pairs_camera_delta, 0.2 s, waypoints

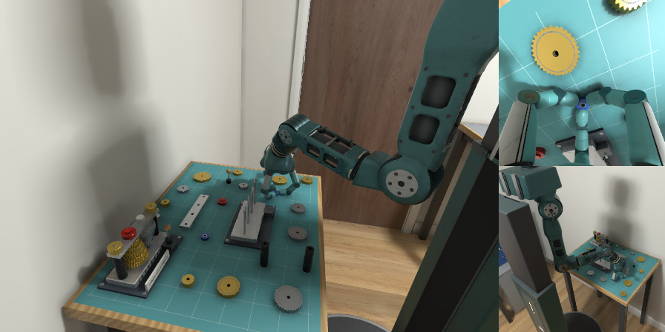R 78 87 834, -2 88 47, 40 44 -81, 15, tips 0 -15 135, 14 8 136, -14 8 136. Base. Camera 461, 3 -88 -47

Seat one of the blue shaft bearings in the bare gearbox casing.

position x=+0 y=-1 z=+0 rotation rx=+0.1 ry=+0.2 rz=+0.1 grip=-14 thumb thumb_x=+0 thumb_y=+6 thumb_z=-4 index index_x=-10 index_y=-7 index_z=-8 middle middle_x=+10 middle_y=-7 middle_z=-8 | base forward=+0 left=+0 turn_left=+0.0
